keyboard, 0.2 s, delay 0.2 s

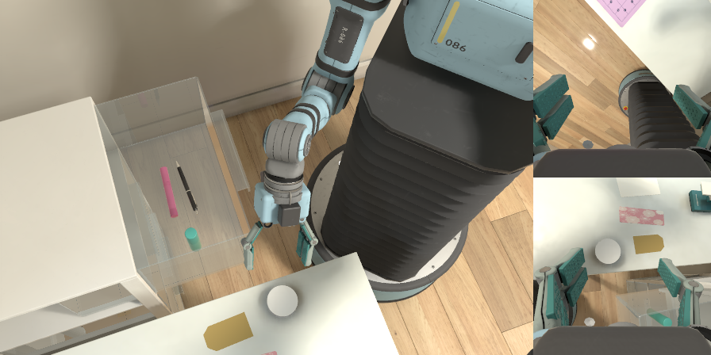R 22 991 264, -6 80 -60, -95 -23 -21, 90. L 318 897 3, 0 100 0, -90 0 44, 120. Camera 1223, 0 92 39, 100 0 0

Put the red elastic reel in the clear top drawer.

R> d5 f20 s3 k1 e7 l4
